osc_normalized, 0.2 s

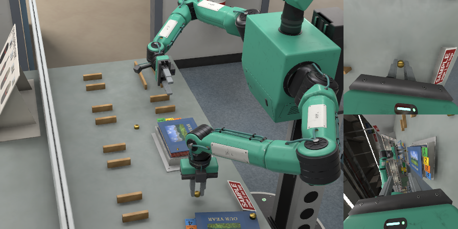R 435 -140 154, 0 99 -16, -1 -16 -99, 44. L 469 303 34, 0 0 -100, -99 17 0, 19. Base. Camera 924 1451 1170, -25 -79 -57, -96 28 3

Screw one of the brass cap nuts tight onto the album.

[0.000, 0.000, 0.000, 0.000, 0.000, 0.000, 0.20, -0.008, -0.023, 0.163, 0.000, -0.001, -0.074, 0.99, 0.000, 0.000, 0.000]
